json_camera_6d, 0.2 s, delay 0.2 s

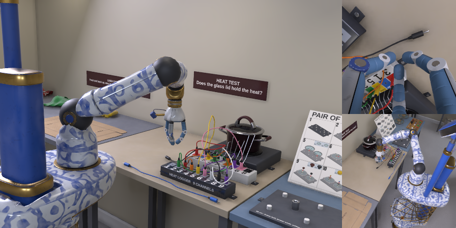R 12 114 1565, -2 98 21, 33 -19 93, 13, tips 0 -14 147, 12 7 147, -13 7 146. Base. Camera 590, 4 -97 -24
{"arm": {"position": [0.012, 0.114, 1.565], "rotation": [-0.945, -0.087, 0.316, 0.327, -0.189, 0.926], "gripper": 0.013, "thumb": [0.000, -0.014, 0.147], "index": [0.012, 0.007, 0.147], "middle": [-0.013, 0.007, 0.146]}, "base": [0.000, 0.000, 0.000]}

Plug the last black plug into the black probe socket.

{"arm": {"position": [0.002, 0.155, 1.589], "rotation": [-0.895, -0.114, 0.431, 0.446, -0.177, 0.878], "gripper": 0.013, "thumb": [0.000, -0.015, 0.147], "index": [0.012, 0.007, 0.147], "middle": [-0.013, 0.007, 0.146]}, "base": [0.000, 0.000, 0.000]}
